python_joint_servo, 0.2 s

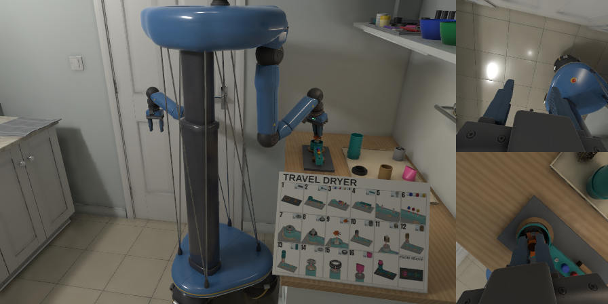R joints 17 -4 128 3 -106 -7, 434 -310 931, 31 -4 -95, -15 -99 0, 14. L joints 90 0 110 0 -110 -60, 80 564 849, 0 0 -100, 50 -87 0, 56. Torso joints 696. Base. Camera -1067 -945 1547, 70 58 -42, 64 -77 0
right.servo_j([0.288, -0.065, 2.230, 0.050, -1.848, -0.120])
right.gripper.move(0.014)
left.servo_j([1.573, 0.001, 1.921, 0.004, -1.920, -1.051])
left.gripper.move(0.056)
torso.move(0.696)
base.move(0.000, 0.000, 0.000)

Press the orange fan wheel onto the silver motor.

right.servo_j([0.288, -0.067, 2.220, 0.049, -1.837, -0.121])
right.gripper.move(0.000)
left.servo_j([1.571, 0.000, 1.923, 0.004, -1.921, -1.050])
